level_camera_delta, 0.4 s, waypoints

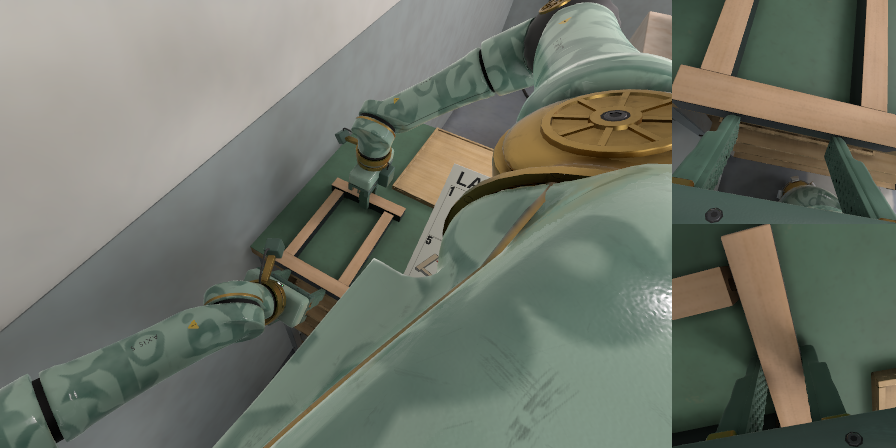R 74 589 494, 1 100 2, 53 -2 85, 28. L -66 587 275, 34 76 55, 85 0 -52, 70. Base. Head -52 54. Camera 605, 0 81 58, 100 0 0

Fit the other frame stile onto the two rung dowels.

R490500486497499501473 L507500508502501499500 B500500500
